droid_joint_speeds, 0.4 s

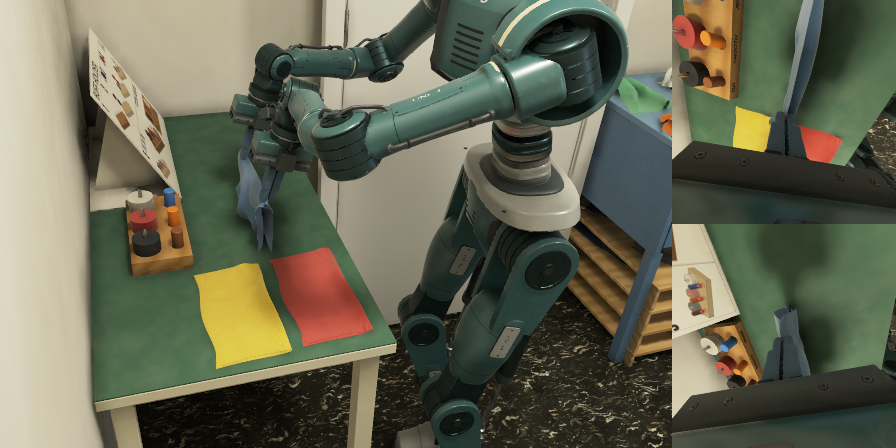R joints 23 37 -31 104 37 -87 -67, 479 -239 894, 30 6 -95, -94 -17 -30, 2. L joints 68 2 -96 84 -129 83 8, 443 -66 895, 30 5 -95, -94 -17 -31, 2. Torso joints 489. Base. Camera 475 1065 1583, -12 -82 -55, -99 12 4

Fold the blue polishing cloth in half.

[-0.22, 0.09, 0.00, 0.11, -0.06, 0.13, 0.05, 1.00, -0.11, -0.03, -0.10, 0.06, -0.11, -0.01, 0.15, 1.00, 0.000, 0.000, 0.000, 0.000]
